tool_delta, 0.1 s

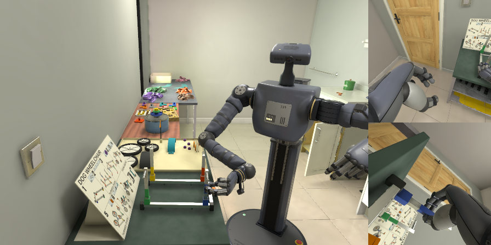R 106 606 858, -100 -1 -2, 2 2 -100, 9, tips 15 35 124, 24 59 125, 6 59 125, -10 43 56, -22 42 51. L 473 396 655, -34 87 36, 72 0 69, 28, tips 15 -25 125, 24 -69 126, 6 -68 125, -10 -40 66, -21 -39 59. Base. Camera 1523, 0 35 94, 100 -1 0

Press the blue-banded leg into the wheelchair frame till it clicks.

R505500499500500500491t501519493i499490497m499489495r500500500l501500500 L500500500500500500501t500500500i500500500m500500500r500500499l500500500 B500500500
